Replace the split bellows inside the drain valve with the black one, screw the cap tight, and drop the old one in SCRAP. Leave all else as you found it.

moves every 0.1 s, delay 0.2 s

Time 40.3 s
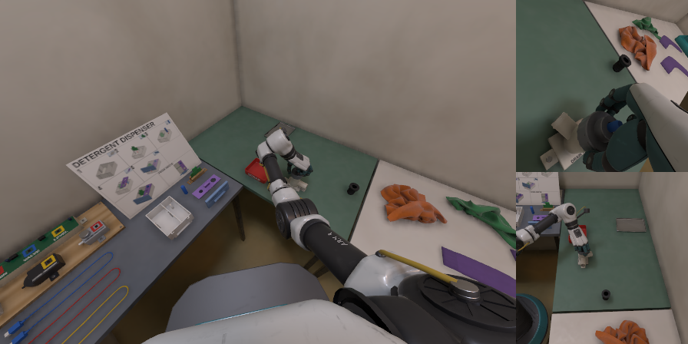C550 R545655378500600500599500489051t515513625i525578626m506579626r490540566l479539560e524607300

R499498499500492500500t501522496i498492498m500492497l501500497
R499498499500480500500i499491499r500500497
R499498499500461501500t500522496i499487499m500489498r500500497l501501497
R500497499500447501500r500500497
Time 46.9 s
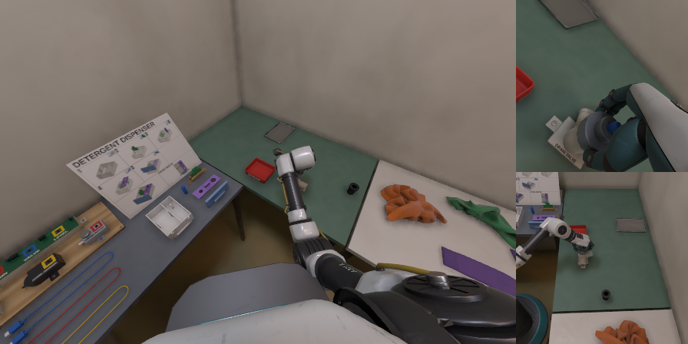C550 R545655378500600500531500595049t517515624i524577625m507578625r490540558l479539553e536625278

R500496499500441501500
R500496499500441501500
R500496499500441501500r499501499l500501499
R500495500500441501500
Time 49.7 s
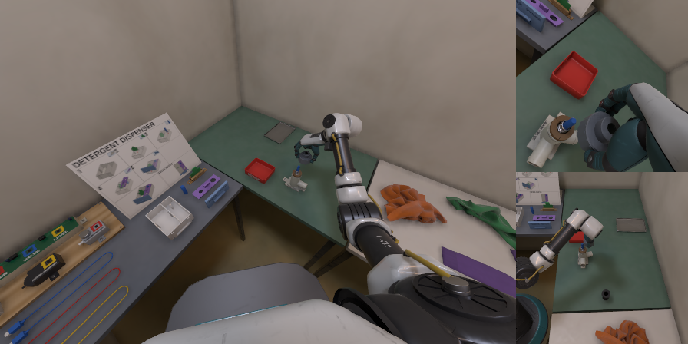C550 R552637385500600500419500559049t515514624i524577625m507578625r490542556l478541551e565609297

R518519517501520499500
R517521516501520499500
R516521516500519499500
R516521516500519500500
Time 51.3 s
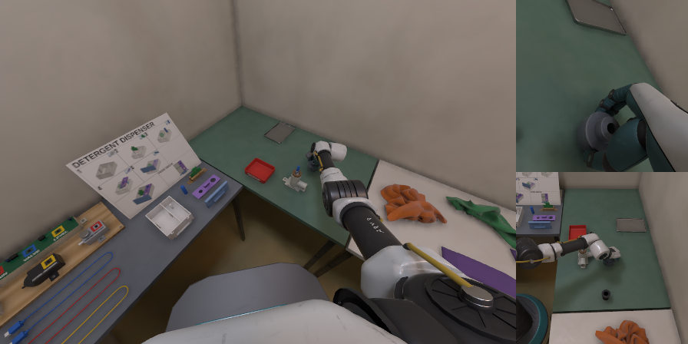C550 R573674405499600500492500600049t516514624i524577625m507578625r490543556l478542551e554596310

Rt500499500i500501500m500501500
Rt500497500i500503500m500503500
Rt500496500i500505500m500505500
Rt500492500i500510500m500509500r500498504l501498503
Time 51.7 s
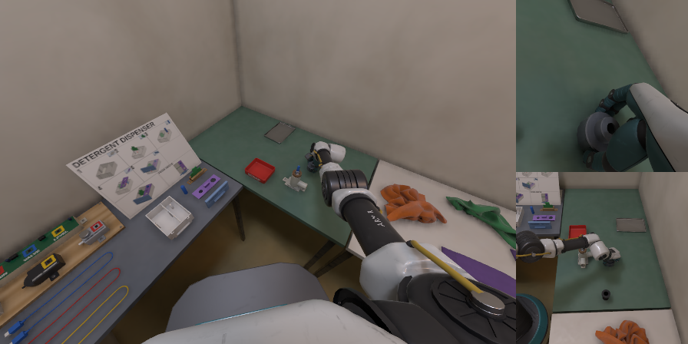C550 R573675405500600500492500600053t516512624i524579625m507580625r490543556l478542551e554593312

Rt500494500i500507500m500507500r500499504l500499503
Rt500497500m500504500r500498507l500499504
hold
Rr500500504l501498504
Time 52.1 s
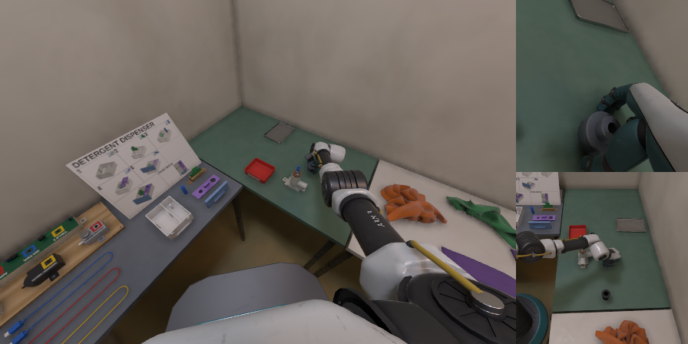C550 R573675405500600500492500600067t516506625i524587625m507588625r490541559l478541554e554593312

Ri499500500m500499500r500500502
Rr500500502l501499503
hold
Rr500500501
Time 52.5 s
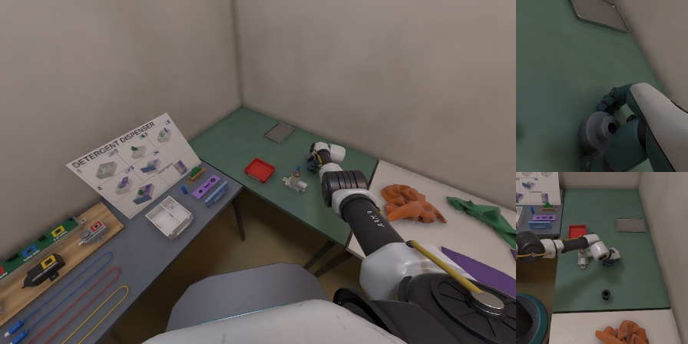C550 R573675405500600500492500600067t515506625i523587625m507587626r490540566l479539559e554593312

hold
R499496498
R499492498
R498485498
R497475495
R496466494t500503500i500496500m500496500
R492460490t500512500i500488500m500488500
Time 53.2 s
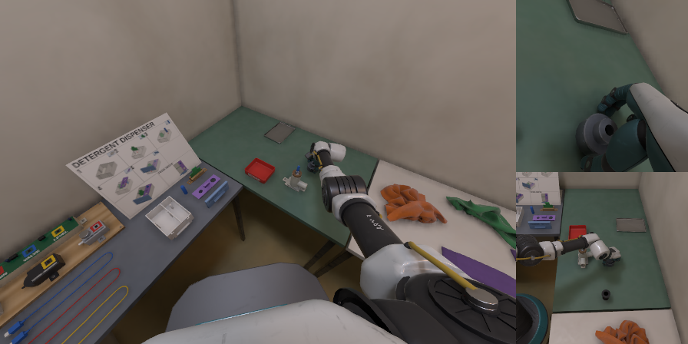C550 R573672405500600500492500600067t515506625i523587625m507587626r490541566l479539559e555601306

R487458487i500488500m500488500
R481456482t499511500i500488500m500487500
R476454478t499510500m500494500
R473456475t500509500i500495500m500494500
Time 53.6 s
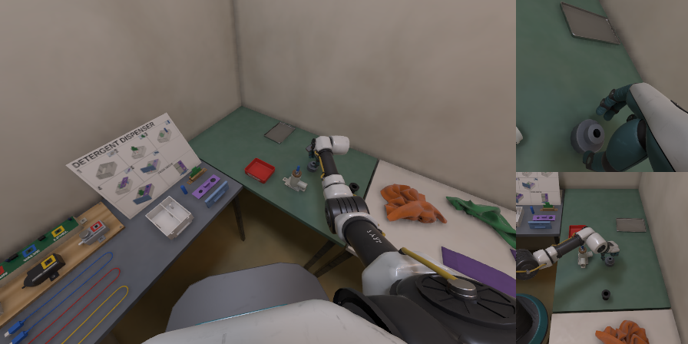C550 R569657401500600500492500600045t516516625i523576625m507576626r490541566l479539559e558610297

R471460473t500503500i500496500
R470470472i500499500
R470481472t500506498i500496499m500496498r500500499
R470490473t500501500i500499500m500499500r500500501
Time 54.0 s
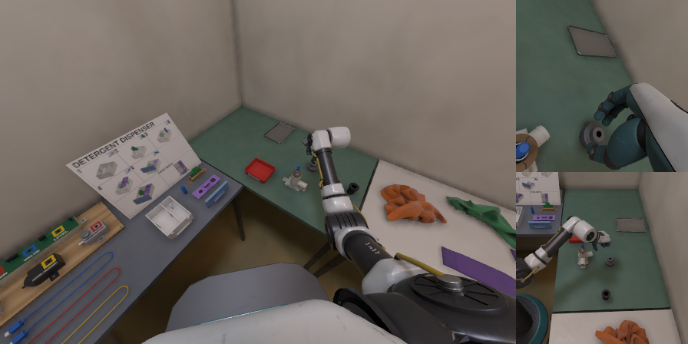C550 R559641391500600500492500600030t515524625i523569625m507569626r490541566l479539559e556617290

R472495474t501507499i500496500m500496499r500500499
R477498478t501512497i499494499m500494498r500500497l500500497
R483499484t500499500i500501500m500501500r500499500l500500501
R490499491m500504501r500500501
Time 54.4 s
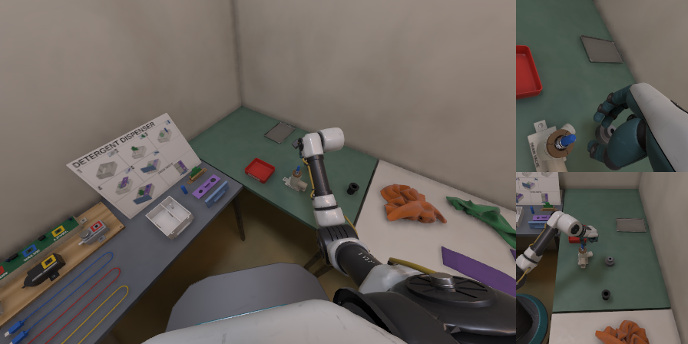C550 R550638382500600500492500600025t515527624i523567625m507567625r490540566l479539559e551621285

Rr500500502l500500502
hold
hold
hold
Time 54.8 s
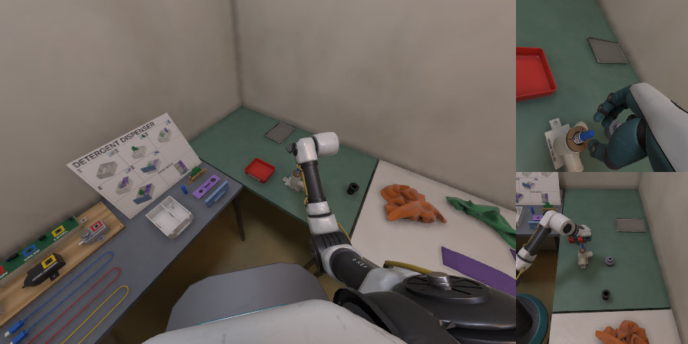C550 R545639378500600500492500600026t515527624i523568625m507568625r490540566l478539560e548624282

hold
R498498499
hold
hold
hold
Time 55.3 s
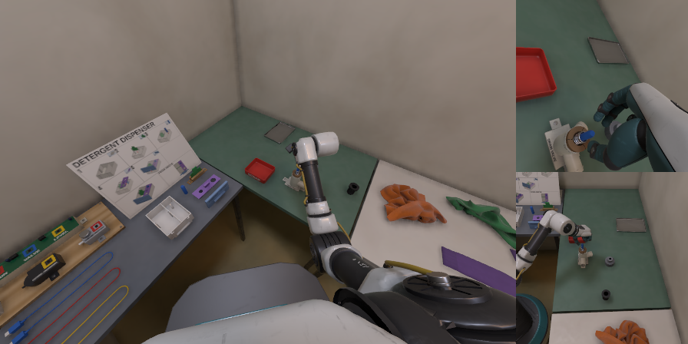C550 R545638378500600500492500600027t515526624i523568625m507568625r490540566l478539560e548624282

R499501499t500503500i500499500m500499500l501500500
R499504499t501507499i500497499m500497499r500500498l501500498
R499510499t500502500i500499500m500499500r501500500l501500500
R499513500t500506499i500497500m500497499r500500498l500500498
R499514500t499502501i500497501m500496501r500500501l500500501
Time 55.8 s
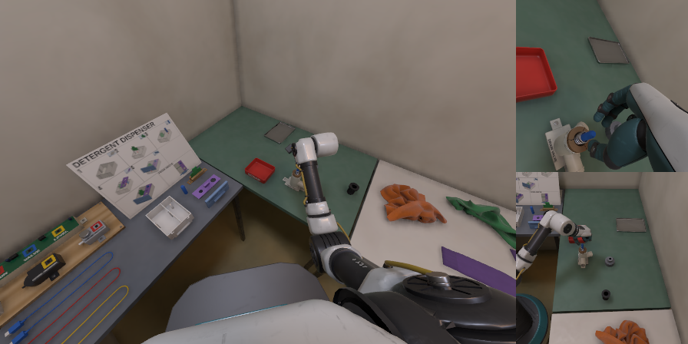C550 R545640378500600500492500600024t515529624i523567625m507567625r490540566l479539559e547624282

R500511499
R500508498t500501501i500496500m500496501
R500505499t500504500i500494500m500495500
Rt500505500i500494500m500494500
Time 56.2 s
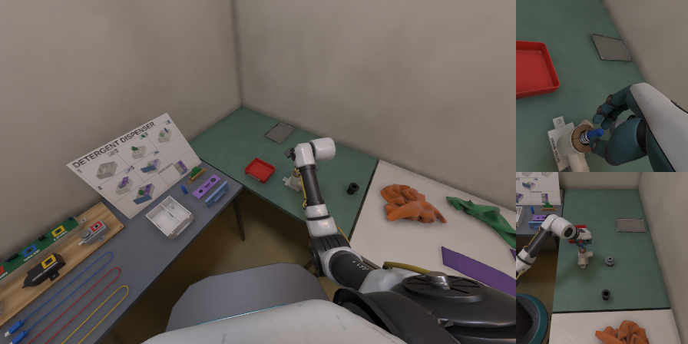C550 R545646378500600500492500600016t515532624i523563626m507562626r490540566l479539559e547625280

R499499499t500505500i500495500m500494500
Rt500499500i500494500m500494500
Ri500494500m500499500
Rt500505498i500498499m500498498
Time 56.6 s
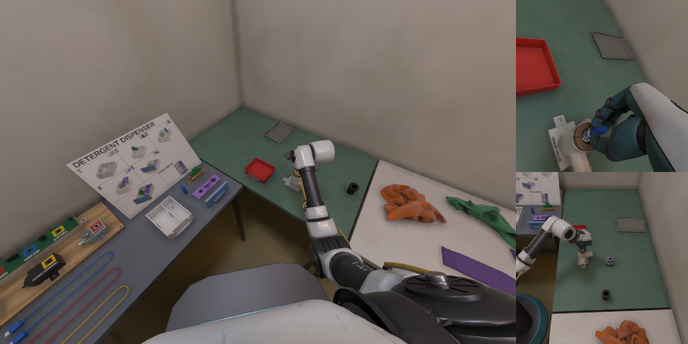C550 R545647378500600500492500600007t515536625i523557626m507557626r490540566l479539560e547625279

Rt501513496i499498498m499497497r500500499l500500499
Rt501515496i499498498m499495498r500500497l501500497
Ri499496498
Rt501510497m500494498r500500497
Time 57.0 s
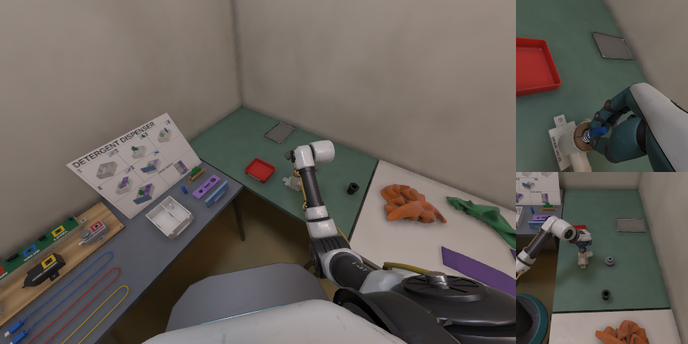C550 R545647378500600500492500600005t515536624i524555626m506556625r490540566l479539559e547625279

Ri499494498r500500497l500500497
hold
Rr500500497
Rr500500497l500501498
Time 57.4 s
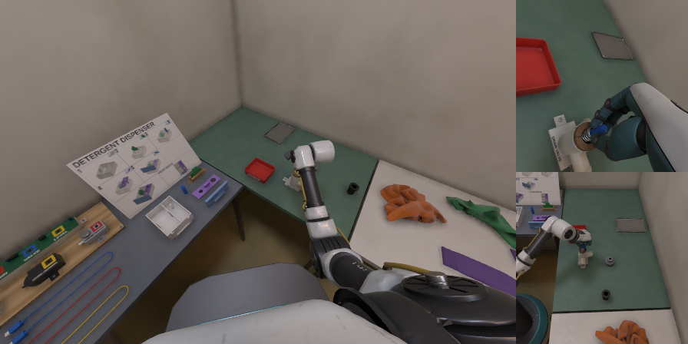C550 R545647378500600500492500600003t515538624i524556625m506556626r490540562l479539556e547625279

hold
R499497499501500500500
R499494499502500500500r500501498l500501498
R499490498
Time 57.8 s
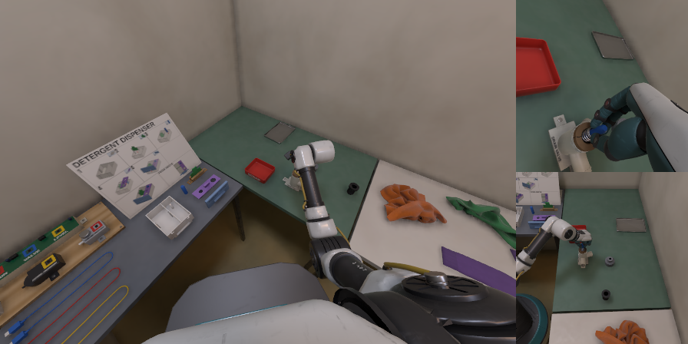C550 R545647378500600500492500600003t515538624i524555625m506556626r490540558l479540553e547625279

R499484498502500500500
R499479498503500500500t501512496i498494498m500493497r499501499l500501499
R499476499t501513495i498493497m500493496r499502499
R499478499502500500500t501514495
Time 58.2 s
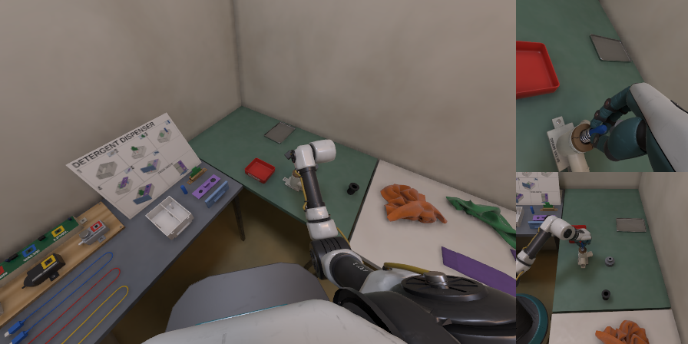C550 R545643378500600503492497600003t515538624i524555625m506556626r490541557l478541551e548625278

R499483499
Rr500501500
hold
hold
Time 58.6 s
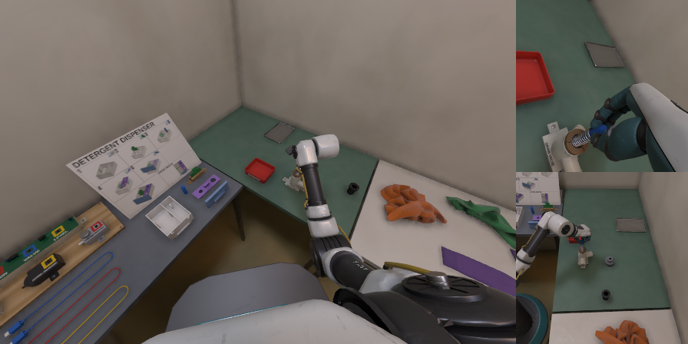C550 R545638378500600505492495600003t515538624i524555625m507556626r490543556l478542551e548625280

R499493499500501500500
R499489499500502500500t501511496i498494498m499494497
R498484504501503500500t500510497
R498482511500504500500
R497487523500505500500t500509497i499494498
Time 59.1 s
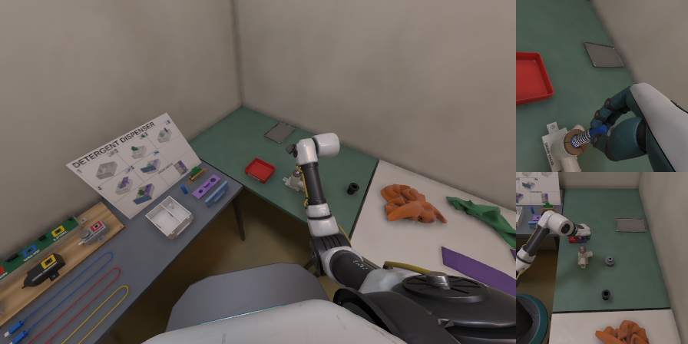C550 R545636378500600504493496600003t515538624i524556625m506556626r490543556l478542551e547624281

R497502533500505500500i499495498m500495498
R496517539500505500500t500506499i499496499m500497499
R496528538500505500500t500507498m500496498r500500501l500500501
R496536535500505500500t500508498
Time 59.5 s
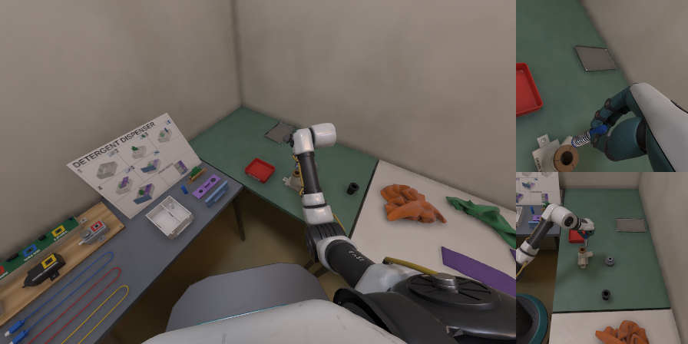C550 R544633389500600505500495600003t515538624i524555625m506556625r490543556l478542551e543618291

R497540532501505500500t500509497i499495498m500495498
R497538527501504500500r500500499
R497533520501504499500l501500499
R498524512
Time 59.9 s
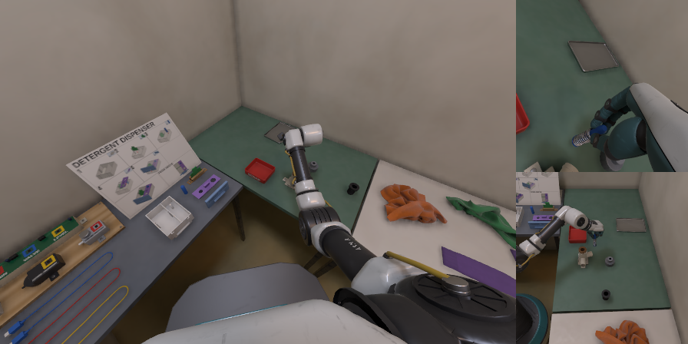C550 R543646401500600504506496600004t515537625i523556626m506556626r490543557l478542552e540613297

R499517504
R500510500
R500506499t500506498i499496498m500497498l500500501
R499502499r500500501
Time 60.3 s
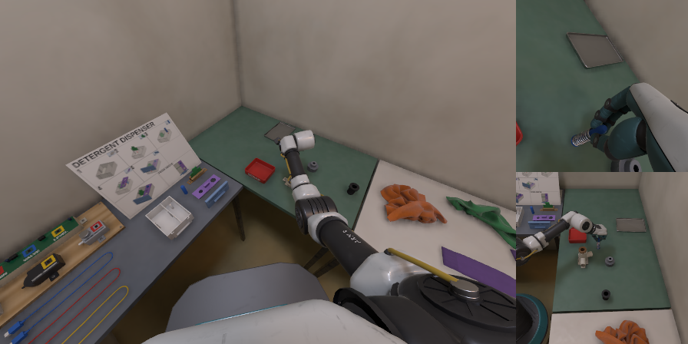C550 R543657408501600504509496599003t515537624i524555625m506556626r490543556l478542551e538609301

Ri499496499r500500502l500499502
Rr500499502
hold
hold
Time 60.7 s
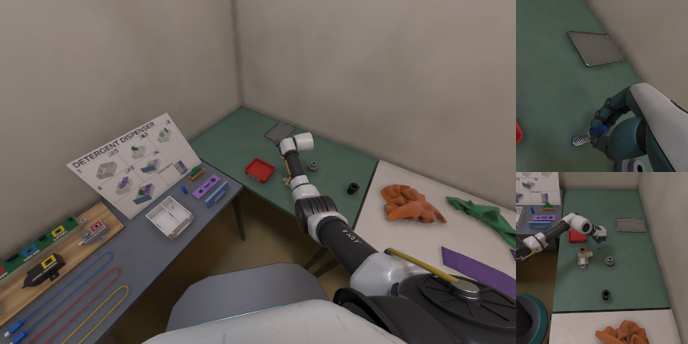C550 R543659408501600505509495599004t515537624i524556625m506556625r490542558l478541552e538608301

hold
Rt500504499i499497499m500497499
Rt500501500i500499500m500499500
Rt500499500i500501500m500501500
Rt500497500i500503500m500503500
Rt500495500i500505500m500506500
Rt500491500i500510500m500510500r500500502l501499502
Rt500494500i500508500m500507500r500500504l501499504
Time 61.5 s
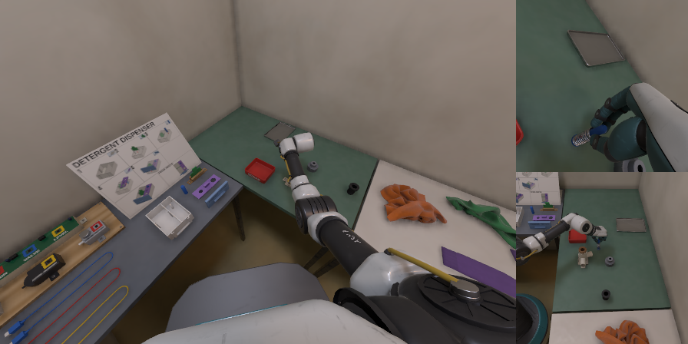C550 R543659408501600504509495599008t515535625i524558626m506558625r490542558l478541553e538608301

Ri500504500l500499503
Rr500500503l500500503
Rl500500502
Rr500500502
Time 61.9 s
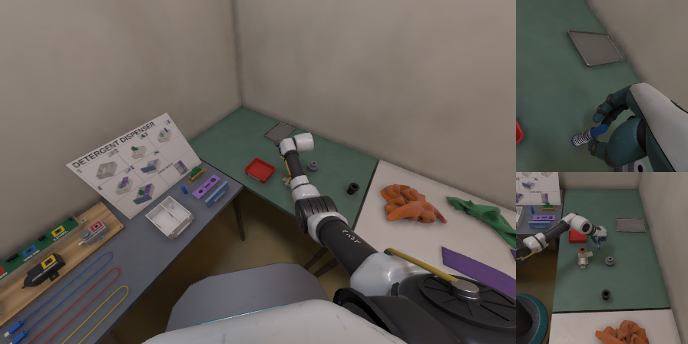C550 R543659408501600505509495599023t515528625i524565626m507566626r490542563l478540557e538608301

Rr500500502l500500502
hold
Rr500499501
Rr500499501l501499501
hold
R499495499t500489500i500511500m500511500r500499501
R499491499t500481500i500519500m500519500
R500484498
R500477498
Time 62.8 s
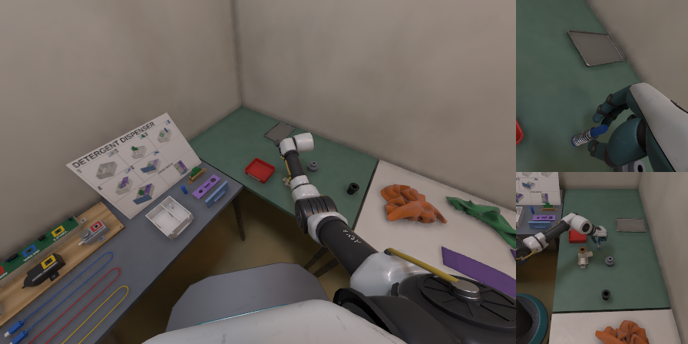C550 R543659408501600505509495599027t515526625i524567626m507568626r490541566l479539560e538608301

R500475499
R499478499
R499486499
hold
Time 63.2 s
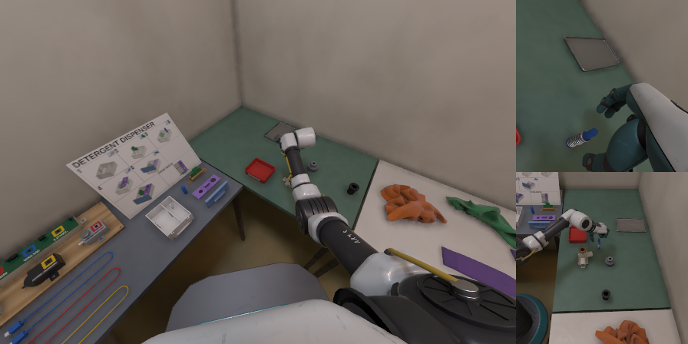C550 R543651408501600505509495599060t515509625i524584626m507585626r490540566l479539560e538609301

hold
hold
hold
hold
Rt500498500i499503500m499495498
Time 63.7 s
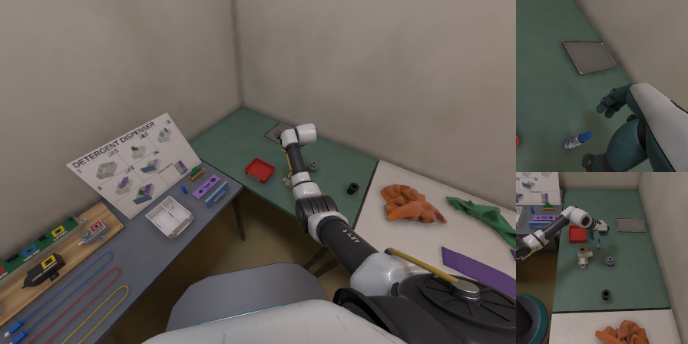C550 R543648408501600505509495599061t515509625i524584626m507585626r490540566l479539560e538608302

Rt500492501i496510501m498481489
Rt500484500i493517499m499463470
Rt500482499i493517498m500466456
Ri495511497m502480462
hold
Rt500498499m501499492
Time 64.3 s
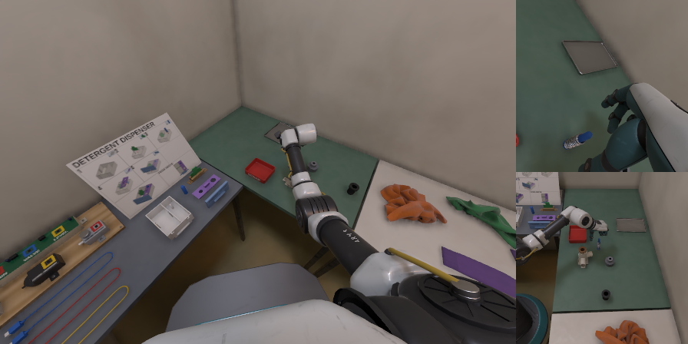C550 R543648408501600505509495599068t515492624i517603625m505546588r490540566l479539560e538608302

Rm500500498
hold
hold
hold
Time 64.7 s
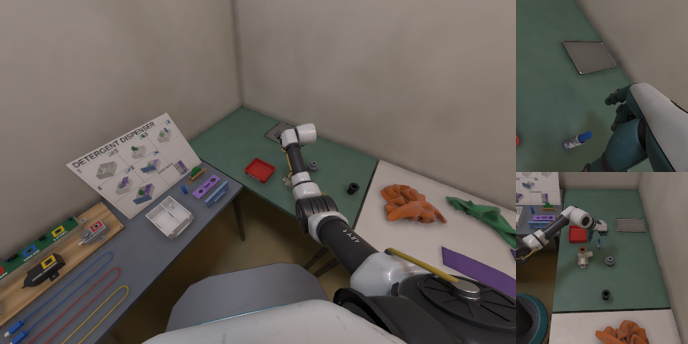C550 R543648408501600505509495599071t515489623i515606623m507543574r490540566l479539560e538608302

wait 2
R500498496501502502500t501517502i500482502
R501497492502505504500
R502497485504509507500t500515501i500485501
R503496481505511510500t500509500
R504498477506513512500i500496500
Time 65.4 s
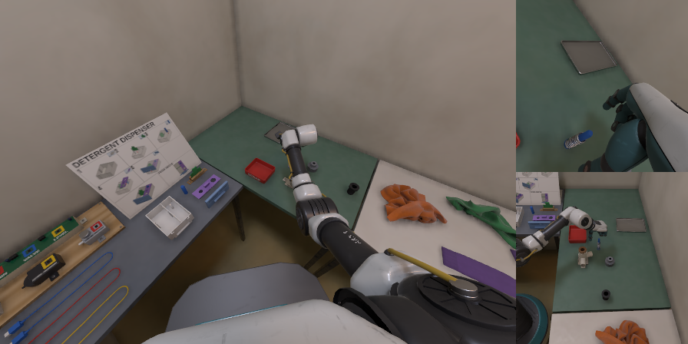C550 R543648406498600506512495599052t515500625i515591625m506543575r490540566l479539560e539610300

R504497477506515513500t500505500i500495500m500500499l500500499
R503498476506515513500t500501500i500498500m500500499l500501500
R503497477506515513500t500504500i500496500r500500499l500500499
R503498476506515513500t500499500i500501500m500500501r499500500l500500501
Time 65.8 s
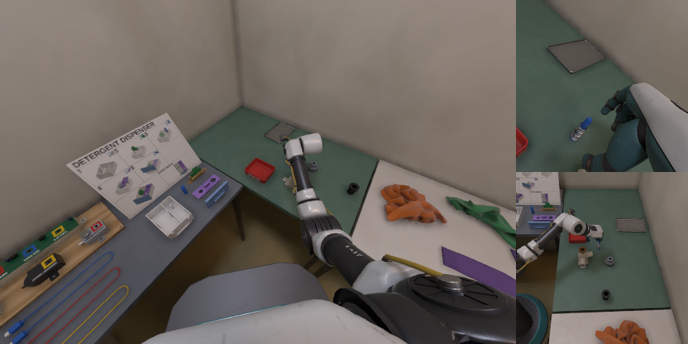C550 R544648399485598515531490595040t515509625i515585625m506544574r490540566l479539560e542619290

R504497476506515513500m500500501
R504498476506515513500r500500501
R503498476506515512500
R502498476506515512500
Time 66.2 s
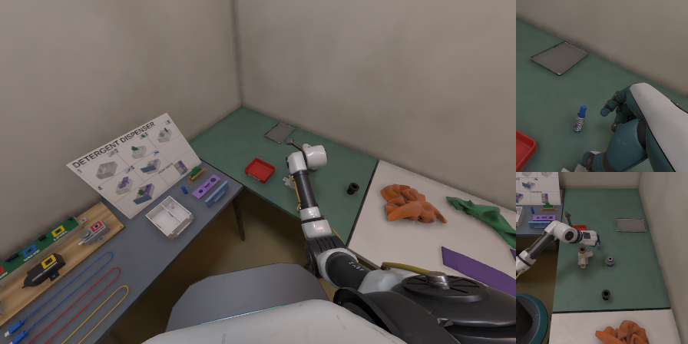C550 R545647389471591529554490584039t515510625i515584625m506543575r490540566l478539560e545627275

R502498476506514513500l500500499
R502498477506514513500
R502498478506513512500
R501498484504510509500
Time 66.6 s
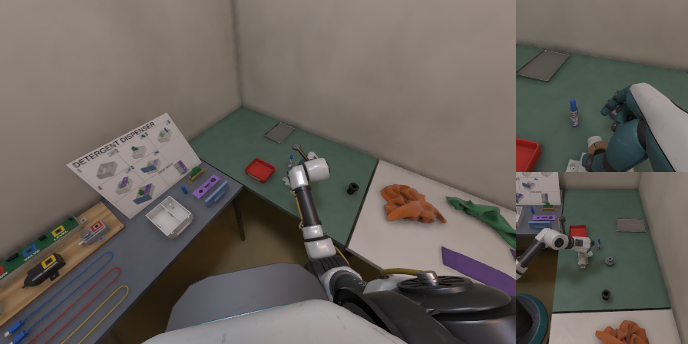C550 R547646381463582544571495570040t515509625i515584625m506543575r490540566l478539560e546631263

R501499489503507506500
R500499495
hold
hold
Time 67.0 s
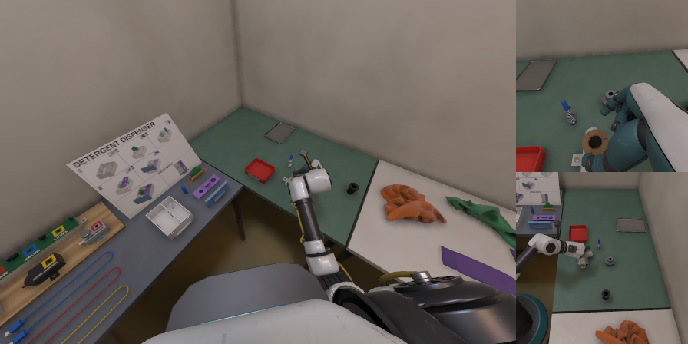C550 R547646375460575553580500560040t515509625i515584625m506543575r490540566l478539559e546633257

hold
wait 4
R498502502t500503500i500496500r500500499
R497507503t500515499i501485499m500500498r500500498l501500499
R496513505t500505500i500495500m500500499r500500499l501500500
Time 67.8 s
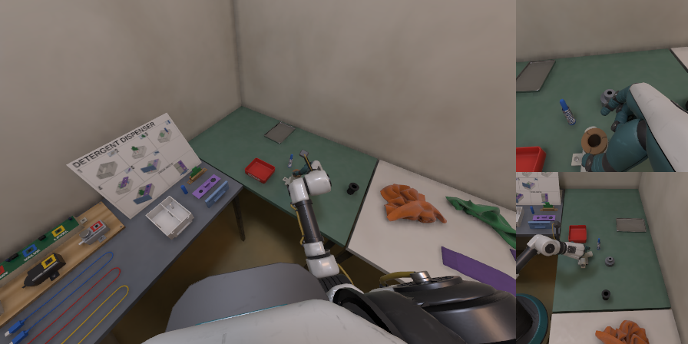C550 R547646375460575553580500560040t515509625i515584625m506543575r490540566l478539559e546633257

R495517505t501519497i501482497m500500497r500501498l501501498
R496517504t499495500i499507500m500500501r500500501l500500501
R497515501
R499511500t499489501
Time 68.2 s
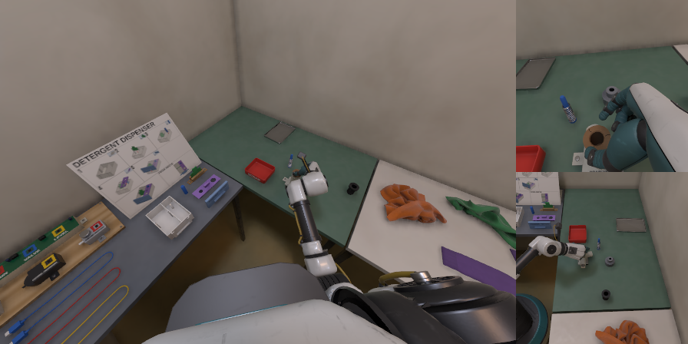C550 R546651377460575553580500560024t515519624i516573625m506544573r490540565l479539559e545633258

R499508499t500494500
R499503500500501500500t500498500
hold
hold
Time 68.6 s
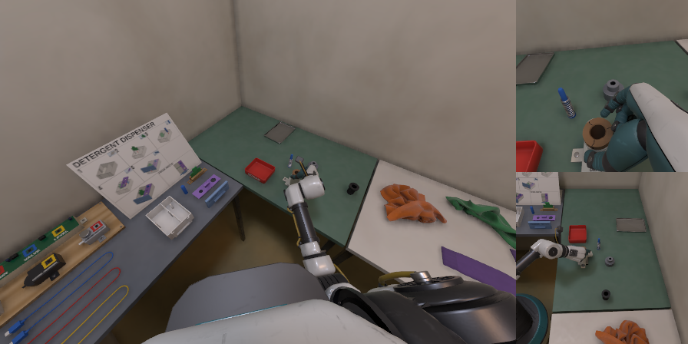C550 R546657378460575553580500560035t515513624i515581625m506544574r490540566l479539560e544633257

R499498499t500506500i500495500
hold
Ri500495500
Rt500504500i500495500
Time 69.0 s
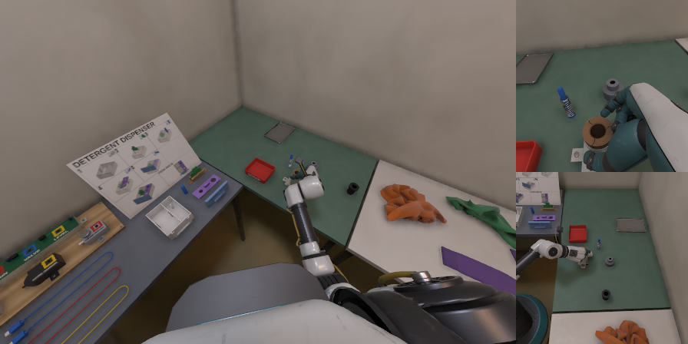C550 R546657378461575553580500559034t515513624i515580625m506544574r490540566l479539560e544633257

Rt500504500
Rt500499500i500496500
Rt500505499i501495499
Rt501520496i502481496m500500497r500500498l500501498
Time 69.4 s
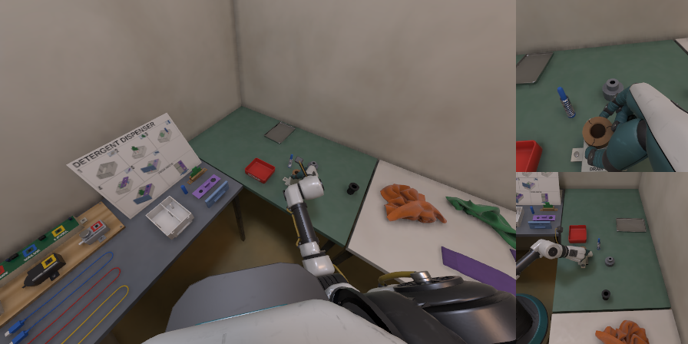C550 R546657378461575553580500559026t515518625i515574625m506544574r490540566l479539560e544633257

Rt503533490i504469490r500500497l501500497
Rt504536488i505466488m500500497l501500497
Rt504537487i506466487m500500497r500500497l501501497
Ri506466487m500500497r500500497l501500498
Rt503534488m500500497r500500497l500500498
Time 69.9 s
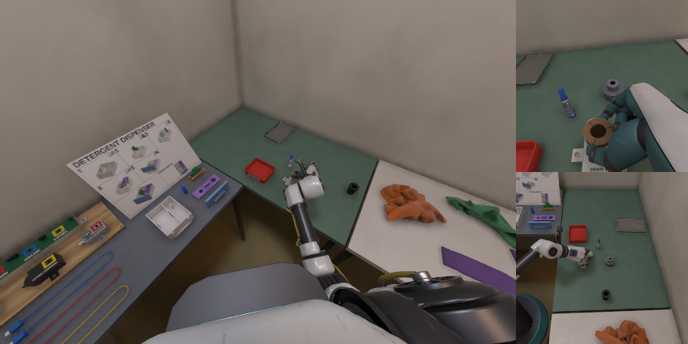C550 R546656378460575554580500560020t515522624i514570625m506543571r490540563l479539557e544633257

Rt501533488i506465486m500500497r500500497l500500498
hold
Rm500500497r500501497l500501498
hold
hold
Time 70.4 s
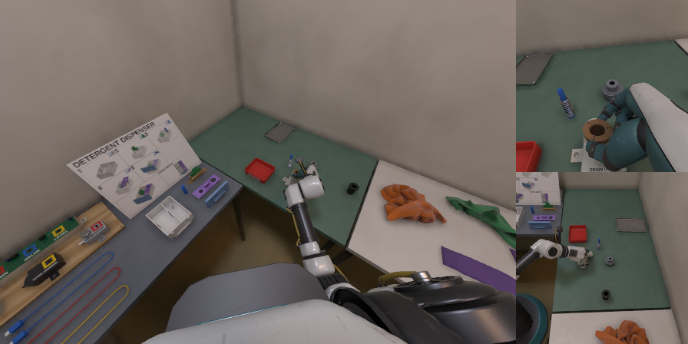C550 R546656378461575554581500559015t518526624i517567625m506544565r490540558l479540553e544633258

Rt500533487m500501498r499501499l500501499
R498499500
R498498500
R498496500m500501499r500501499l500501499
R498493500
R499489500
R499482500
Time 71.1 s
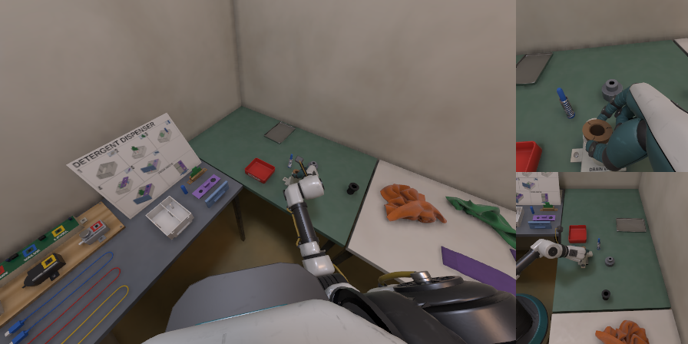C550 R546656378461575553581500559015t518526624i517567625m506545563r490541557l478542552e544633257

R499474499501499500500
R500467499
R501464498t507532487r500501499
R501468499
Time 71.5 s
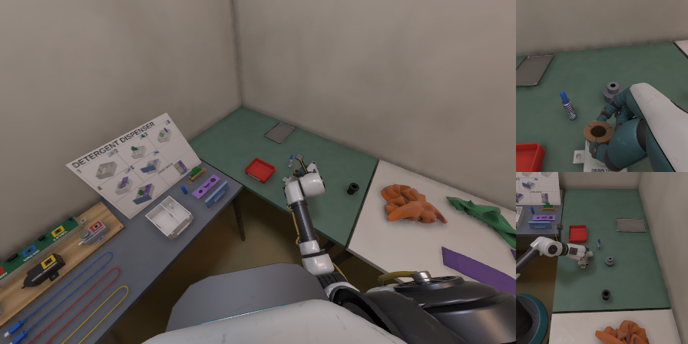C550 R545651377460575553580501559014t511527623i517566625m506545563r490542556l478542551e544632258

R500476499t509532487
R499495499
Rt507525492i502476490
Rt505516495i500484494m500500499r500501499l500500499
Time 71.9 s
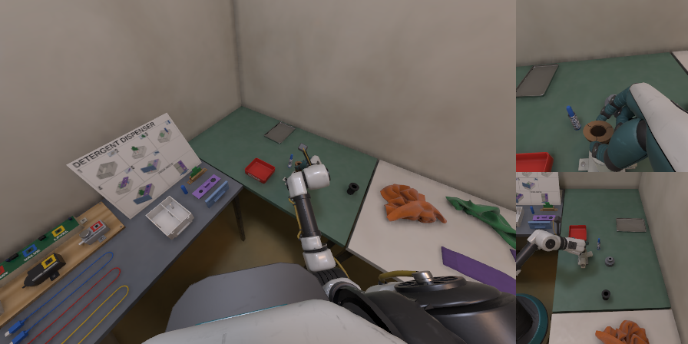C550 R546640378460575553580500560013t513527623i518566625m506545562r490543556l478542551e544632261

Rt504512497i499487496
Rt503513497r500501500
Ri502487496l501500501
R498498499t501513497i502489497m500500501
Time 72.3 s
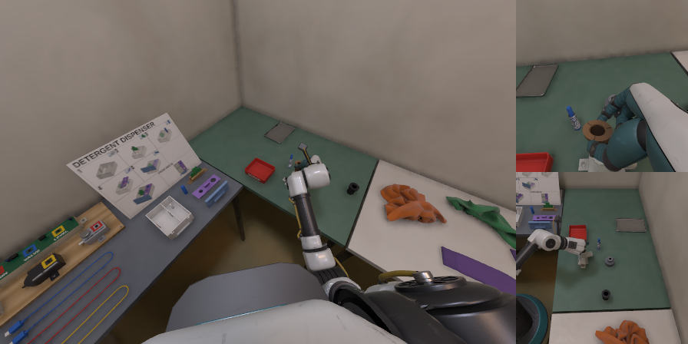C550 R546641378460575553580500560015t517526624i515566625m506545562r490543555l478542550e544632261

R493498502500498500500t500512497i501491497
R485498506500495500500t500510498i501492498
R474500512500491500500t499509498i501492498
R463502517500487500500t499507498r500499500
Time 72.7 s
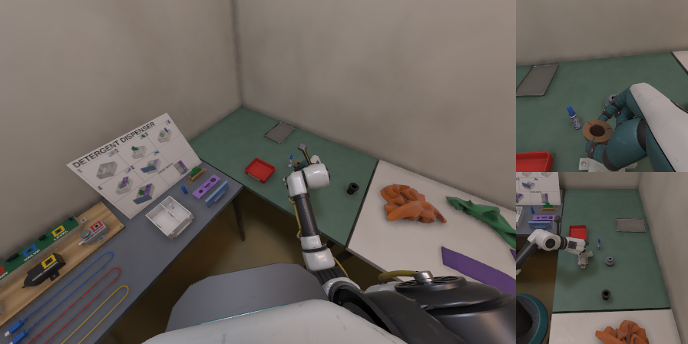C550 R544641378459575552579500561017t518525624i515568625m506545562r490544556l478542551e542632262

R456506521500484500500i501493499
R454510523500483500500i501492498
R454514522500482500500t500511498i501490498
R454516521501482500500t501512498i502488497
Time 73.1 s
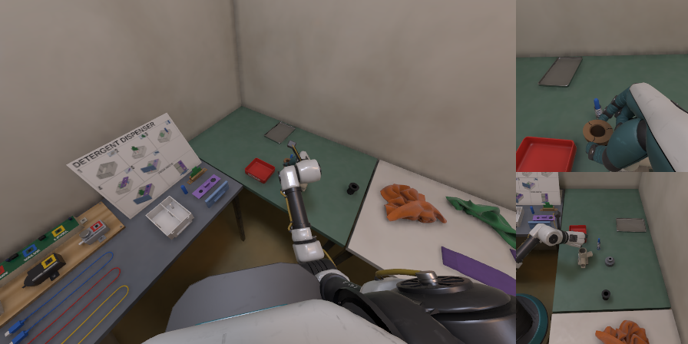C550 R529643385450575544567500575019t516524624i515569625m506545563r490543556l478542551e534629269

R455518521501483500500t500514497i502487497
R458519520500484500500t501515496i503485496
R467520515500487500500t501517496i503484496
R477522510500491500500t501516496
